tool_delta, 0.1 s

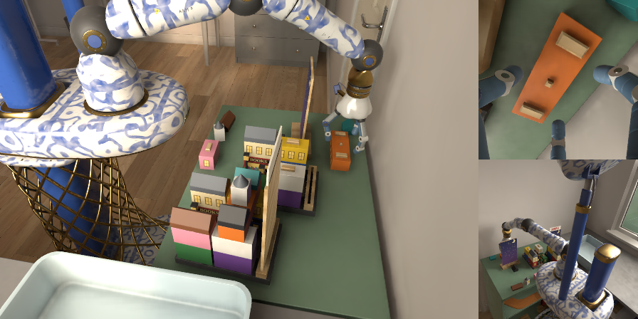R 303 589 782, 0 100 0, 98 0 -20, 85, tips 0 -51 147, 44 25 147, -44 25 146. Base. Camera 649, -1 65 76, 100 1 0

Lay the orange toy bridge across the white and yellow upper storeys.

R500500518500500500501t500500500i500500500m500500500 B500500500
